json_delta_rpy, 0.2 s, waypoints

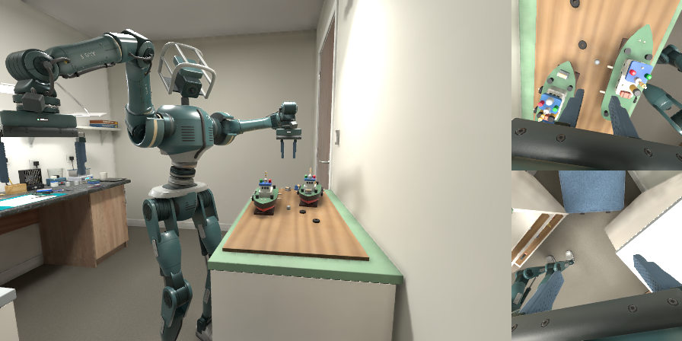R 356 -580 264, 0 0 -100, 0 -100 0, 110. L 460 233 257, 0 0 -100, -85 -52 0, 40. Base. Camera 995 -687 330, -61 78 -13, 79 62 0

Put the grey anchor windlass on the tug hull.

{"right": {"position": {"x": -0.2, "y": 0.3, "z": 0.3}}, "left": {"position": {"x": -22.4, "y": 38.2, "z": -20.8}, "rotation": {"roll": 0.0, "pitch": 0.0, "yaw": 4.3}, "grip": 0.33}, "base": {"forward": 0.0, "left": 0.1, "turn_left": 0.0}}
